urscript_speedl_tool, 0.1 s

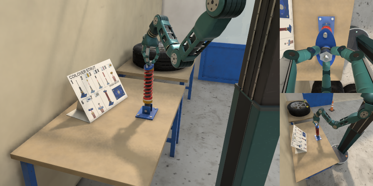R 65 406 1353, 0 100 0, 67 0 -74, 29, tips 0 -25 153, 17 10 153, -21 12 154. Base. Camera 1450, 1 41 91, 100 -2 0

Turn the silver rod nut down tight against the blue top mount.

speedl(in_tool([-0.003, 0.002, -0.001, 0.00, -0.05, -1.48]), a=5)
rq_move(199)
set_thumb([0.000, -0.013, -0.004])
set_index([0.000, 0.000, 0.000])
set_middle([-0.017, 0.012, -0.007])
set_base([0.000, 0.000, 0.00])
